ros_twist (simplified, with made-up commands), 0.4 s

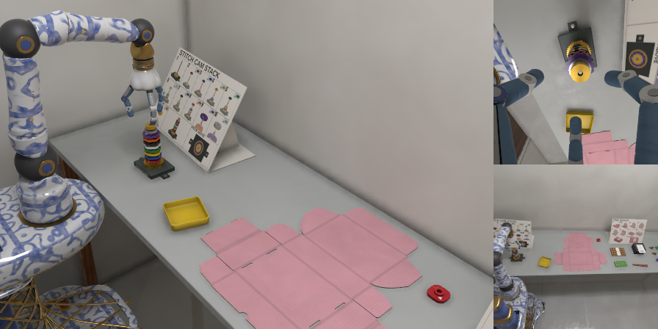R 405 -11 986, -1 0 -100, 72 -69 0, 83, tips 0 -52 147, 42 24 146, -42 24 146. Base. Camera -276 -1291 1719, 54 64 -54, 77 -63 2

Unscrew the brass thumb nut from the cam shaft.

twist: {linear: {x: 0.004, y: 0.004, z: -0.021}, angular: {x: 0.00, y: 0.00, z: -0.20}}
gripper: {position: 0.067}
thumb: {thumb_x: 0.000, thumb_y: 0.031, thumb_z: 0.000}
index: {index_x: -0.031, index_y: -0.017, index_z: 0.000}
middle: {middle_x: 0.031, middle_y: -0.017, middle_z: 0.000}
cmd_vel: {linear: {x: 0.000, y: 0.000}, angular: {z: 0.000}}
